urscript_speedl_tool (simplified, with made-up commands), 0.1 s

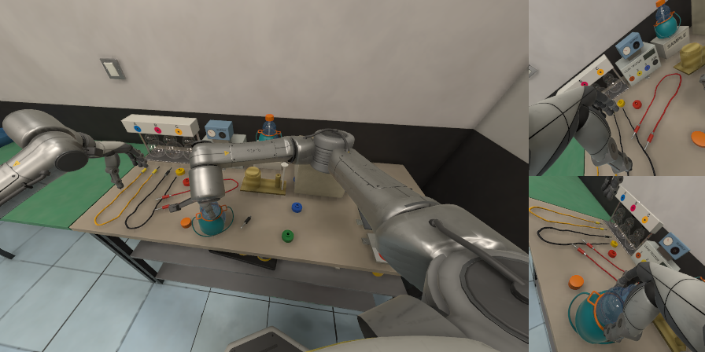R -192 497 381, 0 100 0, -42 0 91, 63, tips 12 10 134, 25 90 135, 6 90 135, -11 91 131. L -432 384 435, 0 100 0, -10 0 -99, 87, tips 10 1 134, 25 -102 136, 7 -103 136, -11 -103 132. Base. Head -18 42. Camera 601, 0 67 74, 100 0 0

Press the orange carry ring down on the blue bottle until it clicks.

right: speedl(in_tool([0.000, 0.000, 0.000, 0.00, 0.00, 0.00]), a=5)
right: rq_move(129)
right: set_thumb([0.012, 0.102, -0.010])
right: set_index([-0.010, -0.074, 0.000])
right: set_middle([0.000, -0.045, 0.000])
right: set_ring([0.000, 0.000, 0.000])
left: speedl(in_tool([0.000, 0.000, 0.000, 0.00, 0.00, 0.00]), a=5)
left: rq_move(39)
left: set_thumb([0.000, 0.000, 0.000])
left: set_index([0.000, 0.000, 0.000])
left: set_middle([0.000, 0.000, 0.000])
left: set_ring([0.000, 0.000, 0.000])
set_base([0.000, 0.000, 0.00])
set_head([0.00, 0.00])
